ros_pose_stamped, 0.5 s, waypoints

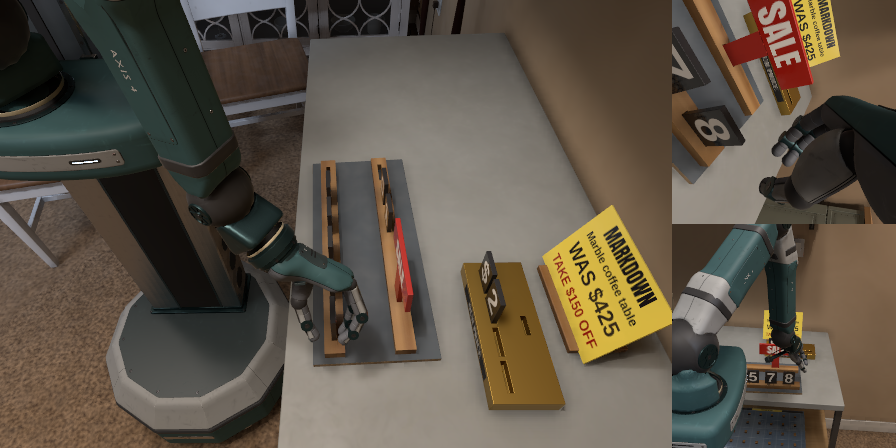R 322 423 116, 48 2 -88, -4 100 0, 25, tips 15 27 124, 22 67 125, 4 66 125. Base. Camera 587 452 663, -64 -3 -77, 0 100 -4
pose: {position: {x: 0.3219, y: 0.4232, z: 0.1156}, orientation: {x: -0.018, y: 0.968, z: 0.006, w: 0.249}}
gripper: {position: 0.0247}
thumb: {thumb_x: 0.0149, thumb_y: 0.0268, thumb_z: 0.1244}
index: {index_x: 0.0217, index_y: 0.0667, index_z: 0.1250}
middle: {middle_x: 0.0044, middle_y: 0.0663, middle_z: 0.1255}
base: {forward: 0.0000, left: 0.0000, turn_left: 0.000}

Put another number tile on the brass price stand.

pose: {position: {x: 0.3218, y: 0.4233, z: 0.1157}, orientation: {x: -0.020, y: 0.968, z: 0.007, w: 0.248}}
gripper: {position: 0.0251}
thumb: {thumb_x: 0.0148, thumb_y: 0.0269, thumb_z: 0.1244}
base: {forward: -0.0710, left: 0.0001, turn_left: -0.002}
